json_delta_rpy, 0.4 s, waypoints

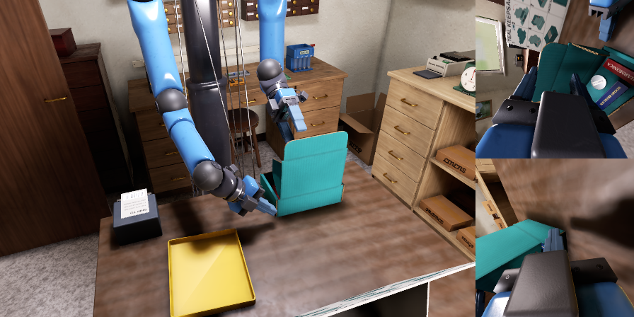R 577 -14 916, 10 73 -67, -3 -67 -74, 0. L 522 83 1108, 84 -3 -54, -54 -8 -84, 66. Base. Camera 1208 -307 1536, -80 26 -54, 34 94 -5

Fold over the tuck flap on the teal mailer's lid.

{"right": {"position": {"x": 5.2, "y": 49.8, "z": -25.9}, "rotation": {"roll": 4.4, "pitch": 2.3, "yaw": 1.4}}, "left": {"position": {"x": 20.9, "y": -21.4, "z": -2.5}, "rotation": {"roll": 4.9, "pitch": -2.6, "yaw": -5.0}}, "base": {"forward": 0.0, "left": -0.1, "turn_left": 0.0}}
